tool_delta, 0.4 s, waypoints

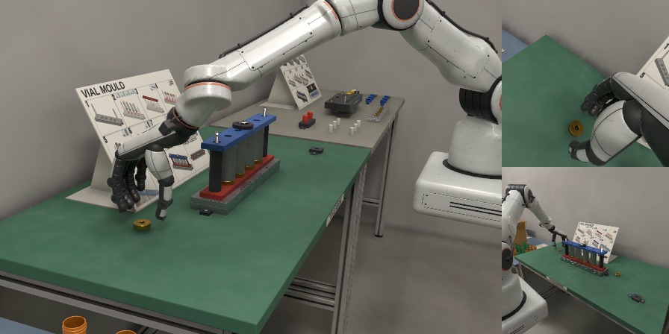R -201 427 1060, 0 100 0, -90 0 43, 68, tips 21 22 177, 30 111 178, 6 112 178, -17 112 173, -39 115 155. Base. Camera 480, 2 30 95, 100 -5 0

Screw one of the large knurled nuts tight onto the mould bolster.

R501501505499501500501t500500500i501499500m500500500r500500500l501500500 B500499500
